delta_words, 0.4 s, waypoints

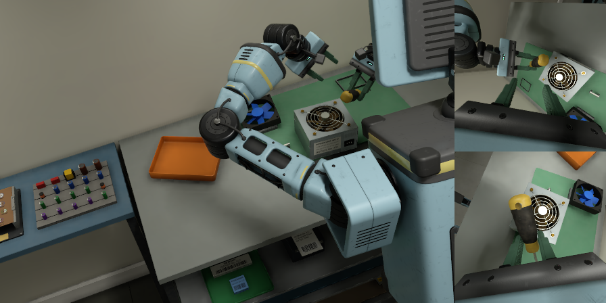R 256 1056 1226, -46 86 -21, -71 -21 67, 30. L 163 930 1198, 59 76 27, -69 65 -32, 52. Base. Camera 1235, -9 71 69, 99 13 0

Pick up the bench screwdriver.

R left 33 up 50 tipnear 20 cw 18 tipleft 7 close 30 L up 1 B500500500
